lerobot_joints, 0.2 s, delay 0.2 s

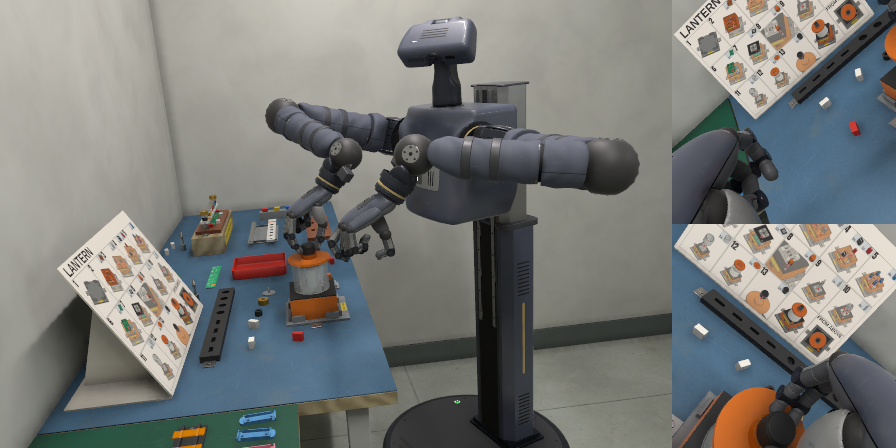R joints 107 8 -102 111 70 -93 120, 459 33 162, 0 1 -100, 96 -28 0, 22, tips 15 29 124, 24 67 125, 5 65 125, -10 43 56, -22 42 51. L joints 112 83 -103 127 84 -61 23, 448 291 192, 0 0 -100, -91 42 0, 30, tips 16 -16 107, 16 -78 107, 6 -44 74, -10 -41 66, -21 -39 60. Torso joints 638. Base. Camera 904 1241 555, -38 -89 -26, -91 41 -9
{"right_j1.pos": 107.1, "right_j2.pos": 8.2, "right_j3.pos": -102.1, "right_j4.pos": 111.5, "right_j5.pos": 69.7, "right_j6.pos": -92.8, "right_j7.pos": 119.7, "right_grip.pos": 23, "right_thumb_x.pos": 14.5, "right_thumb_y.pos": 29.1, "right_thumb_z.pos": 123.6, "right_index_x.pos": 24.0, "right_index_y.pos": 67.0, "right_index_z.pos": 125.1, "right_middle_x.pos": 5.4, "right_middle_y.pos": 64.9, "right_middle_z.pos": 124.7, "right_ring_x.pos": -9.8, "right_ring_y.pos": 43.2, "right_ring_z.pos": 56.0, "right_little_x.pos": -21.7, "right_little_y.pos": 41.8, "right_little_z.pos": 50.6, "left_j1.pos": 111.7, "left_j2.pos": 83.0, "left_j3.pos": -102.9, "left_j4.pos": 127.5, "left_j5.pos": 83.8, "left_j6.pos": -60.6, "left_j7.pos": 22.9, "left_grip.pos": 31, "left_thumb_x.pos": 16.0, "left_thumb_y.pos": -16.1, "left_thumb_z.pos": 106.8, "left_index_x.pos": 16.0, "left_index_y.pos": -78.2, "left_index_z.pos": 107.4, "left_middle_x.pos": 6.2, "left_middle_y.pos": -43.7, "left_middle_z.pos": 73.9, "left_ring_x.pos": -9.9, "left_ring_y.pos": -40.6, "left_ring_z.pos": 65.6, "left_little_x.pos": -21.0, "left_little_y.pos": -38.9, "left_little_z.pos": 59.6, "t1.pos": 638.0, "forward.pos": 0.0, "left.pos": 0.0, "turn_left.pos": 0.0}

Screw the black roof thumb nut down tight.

{"right_j1.pos": 107.5, "right_j2.pos": 4.9, "right_j3.pos": -102.6, "right_j4.pos": 107.9, "right_j5.pos": 73.1, "right_j6.pos": -96.9, "right_j7.pos": 126.2, "right_grip.pos": 7, "right_thumb_x.pos": 18.5, "right_thumb_y.pos": 45.1, "right_thumb_z.pos": 118.7, "right_index_x.pos": 22.8, "right_index_y.pos": 60.1, "right_index_z.pos": 123.1, "right_middle_x.pos": 6.4, "right_middle_y.pos": 60.1, "right_middle_z.pos": 122.9, "right_ring_x.pos": -10.0, "right_ring_y.pos": 43.0, "right_ring_z.pos": 56.0, "right_little_x.pos": -21.0, "right_little_y.pos": 40.9, "right_little_z.pos": 51.0, "left_j1.pos": 111.6, "left_j2.pos": 83.0, "left_j3.pos": -103.0, "left_j4.pos": 127.2, "left_j5.pos": 84.0, "left_j6.pos": -60.5, "left_j7.pos": 22.6, "left_grip.pos": 31, "left_thumb_x.pos": 15.7, "left_thumb_y.pos": -15.3, "left_thumb_z.pos": 106.7, "left_index_x.pos": 15.8, "left_index_y.pos": -78.4, "left_index_z.pos": 107.1, "left_middle_x.pos": 6.2, "left_middle_y.pos": -43.6, "left_middle_z.pos": 73.2, "left_ring_x.pos": -10.0, "left_ring_y.pos": -40.8, "left_ring_z.pos": 64.7, "left_little_x.pos": -20.7, "left_little_y.pos": -39.0, "left_little_z.pos": 59.8, "t1.pos": 637.2, "forward.pos": 0.1, "left.pos": 0.1, "turn_left.pos": 0.0}
